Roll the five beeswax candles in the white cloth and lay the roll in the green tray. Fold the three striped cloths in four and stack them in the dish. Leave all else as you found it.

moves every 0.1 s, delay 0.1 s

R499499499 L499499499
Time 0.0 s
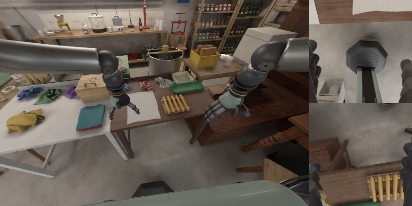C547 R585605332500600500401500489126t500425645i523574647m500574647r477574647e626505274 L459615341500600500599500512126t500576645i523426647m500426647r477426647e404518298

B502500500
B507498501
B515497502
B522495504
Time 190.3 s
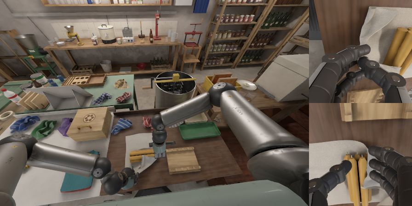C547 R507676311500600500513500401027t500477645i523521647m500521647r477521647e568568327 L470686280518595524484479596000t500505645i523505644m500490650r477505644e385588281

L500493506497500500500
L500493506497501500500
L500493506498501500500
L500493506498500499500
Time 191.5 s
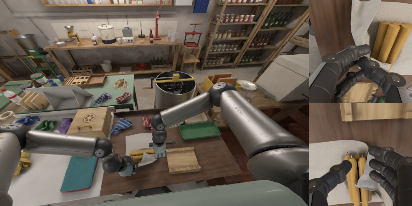C547 R507676311500600500512500401027t500477645i523521647m500521647r477521647e569568327 L469678289521597512486491599000t500505645i523505644m500490650r477505644e384579286

L500496509498501499500
L500496508498501500500
L500496508497501500500
L500496508497500499500
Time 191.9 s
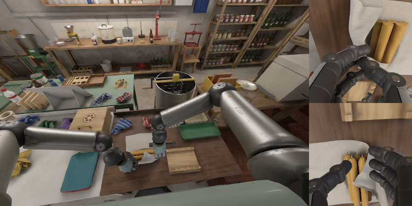C547 R507676311500600500512500401027t500477645i523521647m500521647r477521647e569568327 L469676293522597508487495599000t500505645i523505644m500490650r477505644e384576287

L500497508498500499500
L500497508498501499500
L500497507498501500500
L500497506498500500500
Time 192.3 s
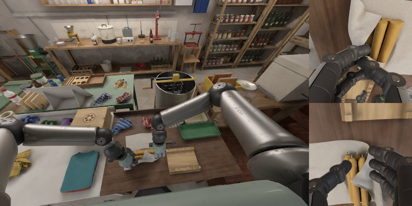C547 R507676311501600500513500401027t500477645i523521647m500521647r477521647e569568327 L469675297523597505488498599000t500505645i523505644m500490650r477505644e384574287

L501497505
L500498503
hold
hold
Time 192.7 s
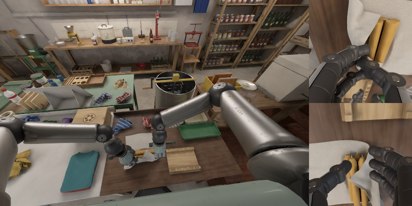C547 R507676310500600500513500401027t500477645i523521647m500521647r477521647e568568327 L468674298524597503487500599000t500505645i523505644m500490650r477505644e384574288

hold
hold
R502500500 L502499500499501500500
R503500502499500500500 L503499501
R504499503 L504499503498500501500
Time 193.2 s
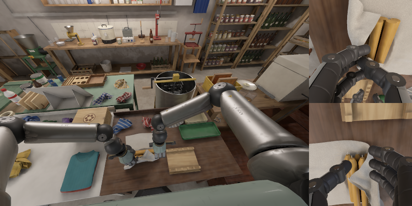C547 R508676311501600500512500401027t500477645i523521647m500521647r477521647e569568327 L469674299524597502488500599000t500505645i523505644m500490650r477505644e385574288

R505499504499500500500 L505499503497500501500
R506500505498500500500 L506499504497501501500
R506500505498500500500 L506499504497501502500
R506499505498500500500 L507499504497501502500
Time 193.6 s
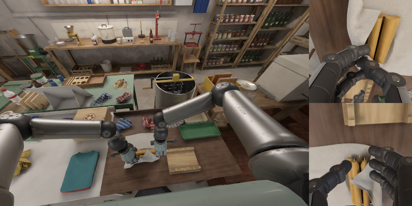C547 R510676313501600497513497401027t500477645i523521647m500521647r477521647e572567326 L471674301522598498489505599000t500505645i523505644m500490650r477505644e389573292

R507499506498500500500 L507499505497501501500
R507499506498500500500 L506499505497501501500
R506500506498500500500 L506499505497501501500e512496510
R506500506498500500500 L507499504497501501500
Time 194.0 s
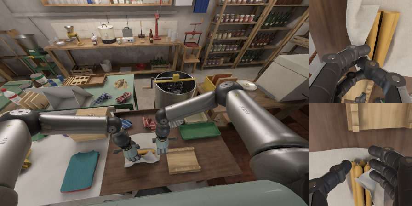C547 R512676316501600494513494401027t500477645i523521647m500521647r477521647e574566326 L474674303520598492490510599000t500505645i523505644m500490650r477505644e394572296

R506500506498501500500e503496500 L506500505496500501500
R504500505498500500500 L505501506496501501500
R503500505498500500500 L504502506495501501500
R502500505498500500500 L503503507495501501500
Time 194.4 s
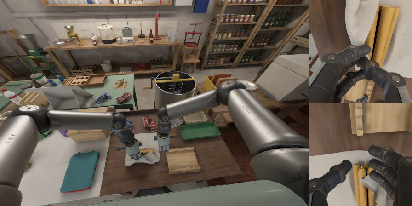C547 R514677319501600490512490401027t500477645i523521647m500521647r477521647e576565326 L476675306519597486491516598000t500505645i523505644m500490650r477505644e398572299

R501500505498500500500 L501503507495501501500
R500500504498500499500 L501503507495501500500
R500500503498500499500 L501504507495501500500
R500500503498500500500 L500505507495501500500
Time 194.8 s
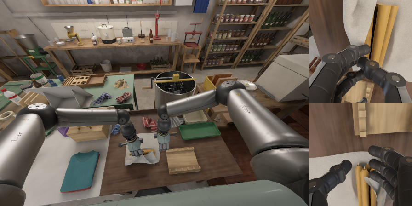C547 R514677321502599487512487402027t500477645i523521647m500521647r477521647e575565326 L476677309518596477493524597000t500505645i523505644m500489650r477505644e403573302

R500500504498500500500 L500504507495501501500
R500501504 L501504507494501501500
R500501504499500500500 L501504507495501500500
R500500504498500500500 L501504506495500500500
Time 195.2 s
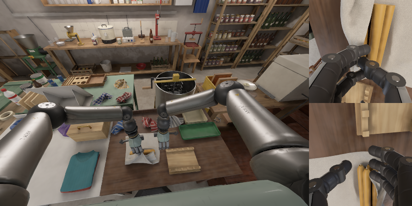C547 R514678323502599485512485402027t500477645i523521647m500521647r477521647e574565326 L476679313517594469494532595000t500505645i523505644m500489650r477505644e408574304

R499499503 L500503505496500500500
R499500502499500500500 L500502503497501500500t500489495
L500502502
L501501500499500500500
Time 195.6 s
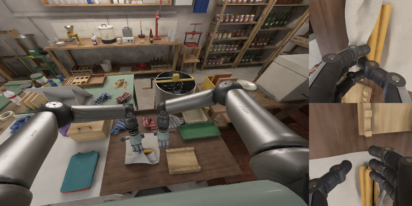C547 R514678325502598482512482402027t500477645i523521647m500521647r477521647e573566326 L476680315517592464495537593000t500505645i523505644m500489650r477505644e412575305

hold
R500499499
hold
L499499499
hold
